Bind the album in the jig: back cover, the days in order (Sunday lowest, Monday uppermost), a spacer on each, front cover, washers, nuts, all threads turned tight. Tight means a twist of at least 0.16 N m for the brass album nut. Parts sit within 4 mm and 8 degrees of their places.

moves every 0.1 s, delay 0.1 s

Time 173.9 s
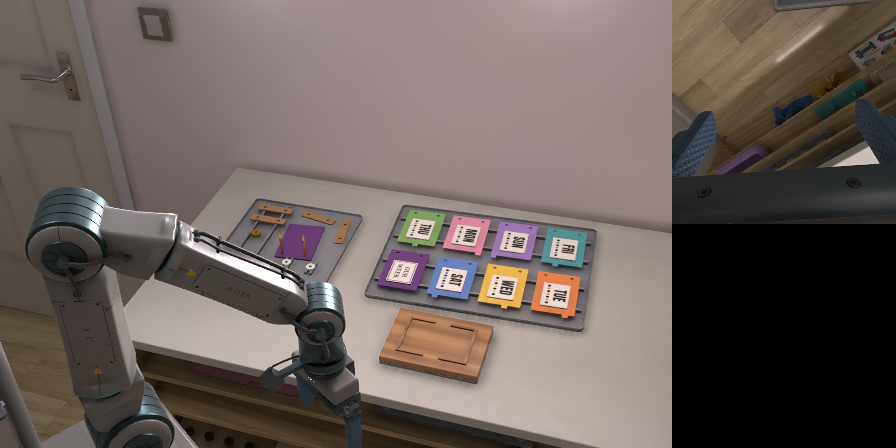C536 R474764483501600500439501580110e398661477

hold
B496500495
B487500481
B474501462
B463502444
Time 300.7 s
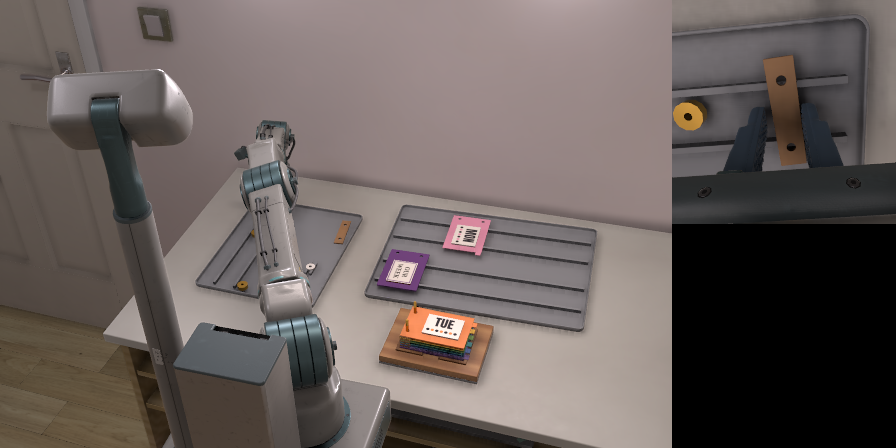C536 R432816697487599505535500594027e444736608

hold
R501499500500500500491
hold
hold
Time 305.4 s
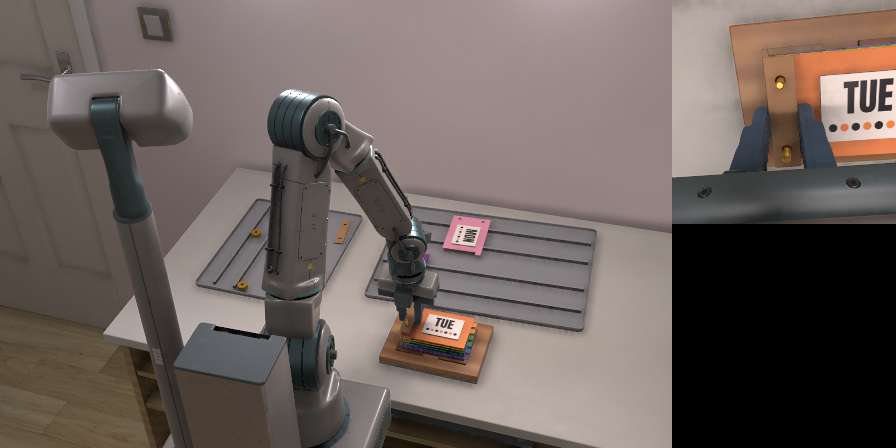C536 R512803583505599515594500465022e470668551

hold
hold
R500500500500500500510
R500500500500500500507
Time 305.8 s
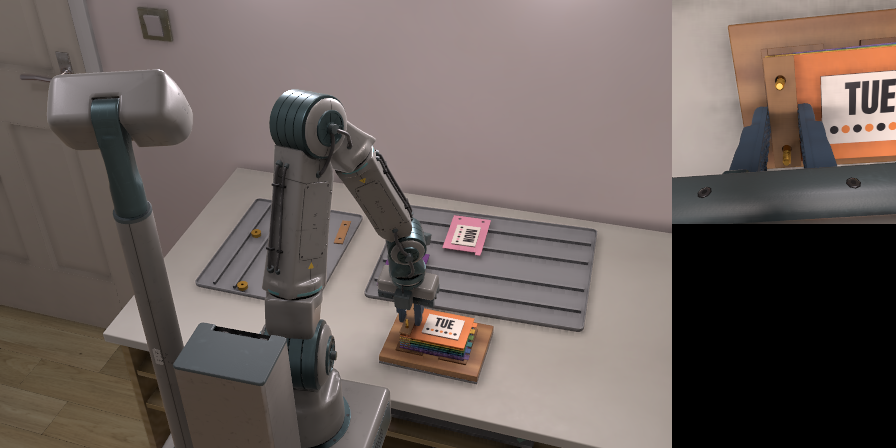C536 R512803583505599515594501465024e471668552

hold
hold
R500494500
R500484500
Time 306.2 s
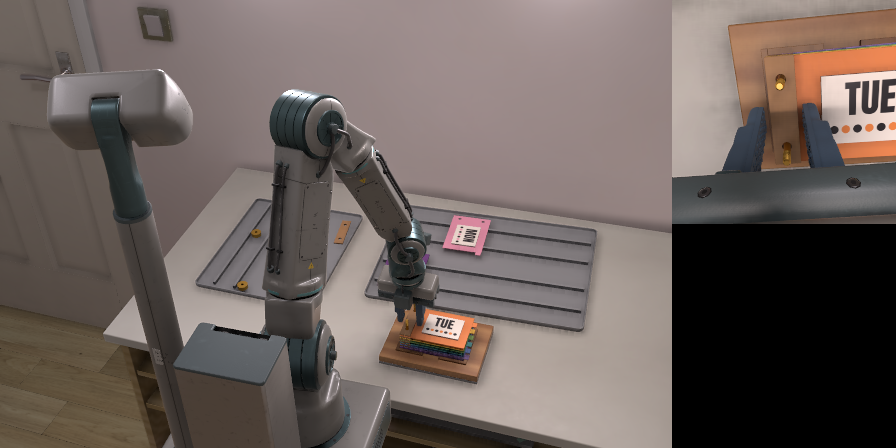C536 R512803583505599515594501465029e471668552

R502474505
R507467514499500500500
R516472529498500501500
R525484545497499501500
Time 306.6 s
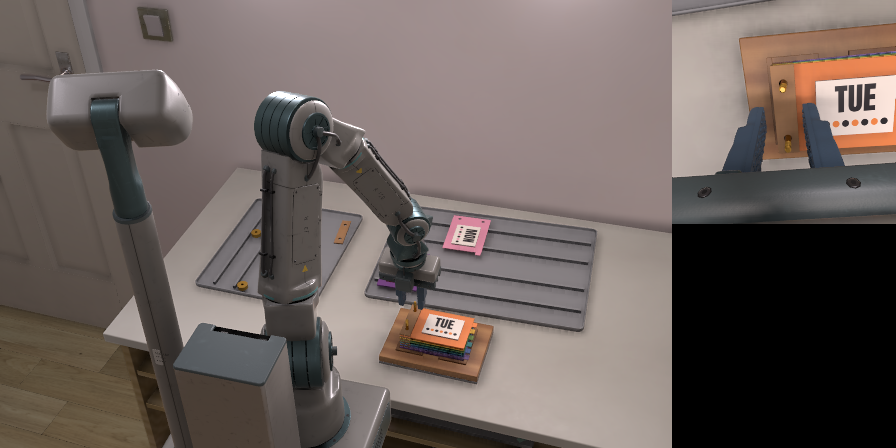C536 R513792587505599515594500465029e466666546

R531497556497499501500
R532503560497499501500
R531506559497499501540
R531509558498499501540
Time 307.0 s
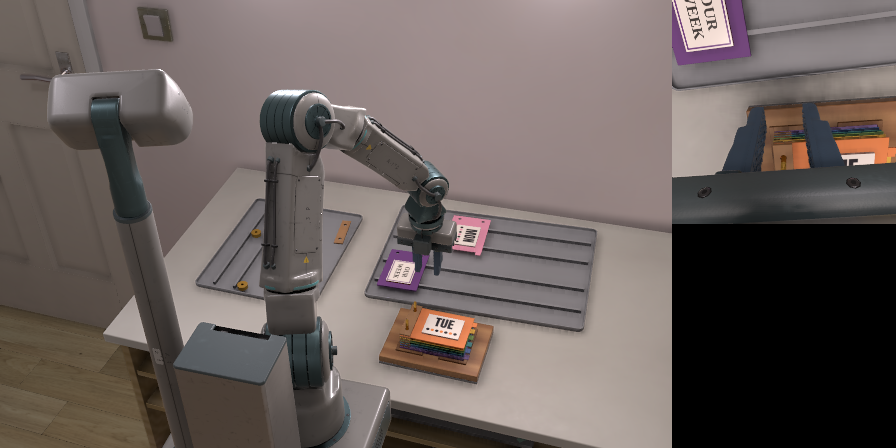C536 R522790606504599511594500466029e466673562

R531514558498499501540
R531518557498499501540
R531520557498499501500
R531521557498499501500
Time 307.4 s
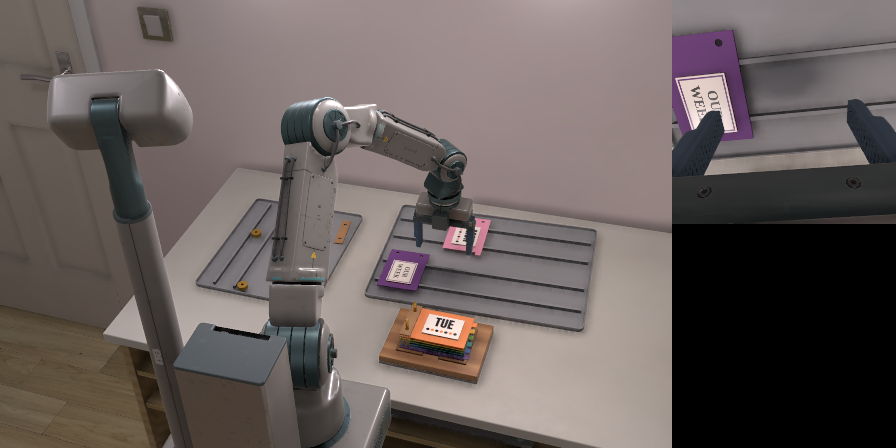C536 R534796633502600506595500468099e471689583

R531521556498499501500
R530521555498499501500
R527521549498499500500
R523520541499500500500
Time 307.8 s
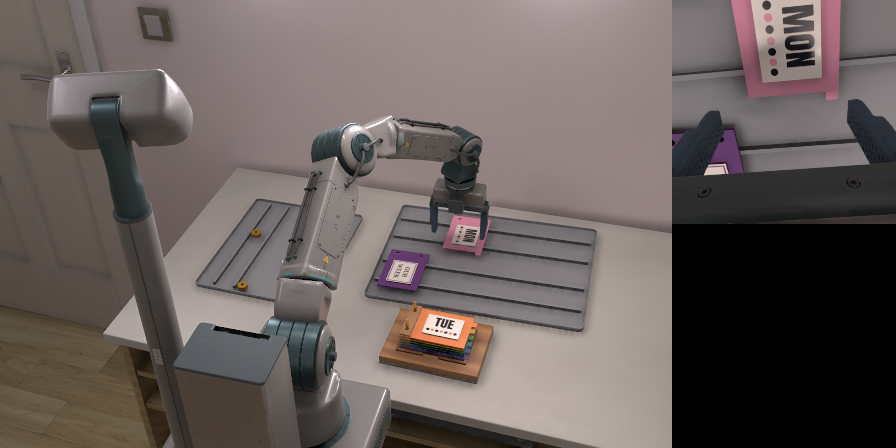C536 R544805656500600502595500470099e482711597

R517517530499500500500
R512512520
R507507511
hold
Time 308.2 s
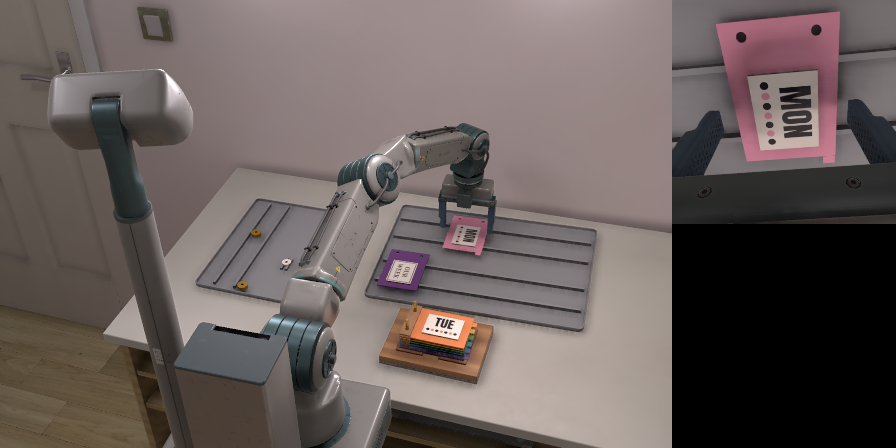C536 R549811667500600499595500470099e493731602

R501501501
hold
hold
R500505500
R500509500
